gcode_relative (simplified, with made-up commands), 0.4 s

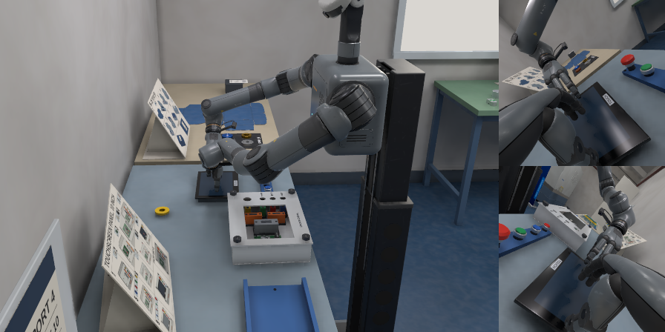R 435 -429 69, 1 20 -98, 2 98 20, 63, tips 17 7 123, 27 87 124, 6 87 124, -13 40 66. L 440 -278 72, -1 -20 -98, 2 98 -20, 64, tips 16 -7 123, 27 -87 124, 6 -87 124, -13 -40 67. Base. Camera 451 1496 928, -7 -91 -41, -100 7 1

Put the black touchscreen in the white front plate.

T1 G91 G1 X-1.3 Y-16.7 Z3.4 A4.0 B-0.2 C-0.9 S63.2
T2 G91 G1 X2.0 Y18.3 Z3.0 A-4.2 B0.3 C-0.8 S63.5
